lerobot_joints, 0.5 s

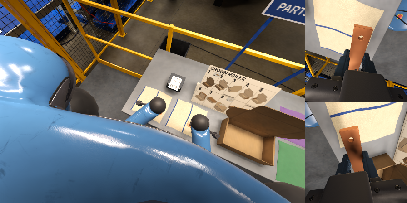R joints -27 -19 130 -19 -106 -67, 324 -169 142, 20 -26 -95, 98 0 20, 30. L joints -34 -17 131 -19 -110 -61, 319 135 154, 21 22 -95, -98 0 -21, 30. Torso joints 746. Base. Camera 84 26 868, 36 16 -92, 42 -91 0
{"right_j1.pos": -27.3, "right_j2.pos": -19.4, "right_j3.pos": 130.1, "right_j4.pos": -19.4, "right_j5.pos": -106.4, "right_j6.pos": -67.3, "right_grip.pos": 32, "left_j1.pos": -34.2, "left_j2.pos": -17.4, "left_j3.pos": 131.2, "left_j4.pos": -18.5, "left_j5.pos": -110.0, "left_j6.pos": -61.4, "left_grip.pos": 31, "t1.pos": 746.2, "forward.pos": 0.0, "left.pos": 0.0, "turn_left.pos": 0.0}

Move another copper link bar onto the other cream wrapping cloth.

{"right_j1.pos": -27.1, "right_j2.pos": -19.5, "right_j3.pos": 130.3, "right_j4.pos": -19.4, "right_j5.pos": -106.4, "right_j6.pos": -67.5, "right_grip.pos": 0, "left_j1.pos": -34.5, "left_j2.pos": -17.3, "left_j3.pos": 131.3, "left_j4.pos": -18.7, "left_j5.pos": -110.3, "left_j6.pos": -61.2, "left_grip.pos": 0, "t1.pos": 746.5, "forward.pos": 3.5, "left.pos": 26.1, "turn_left.pos": -0.7}
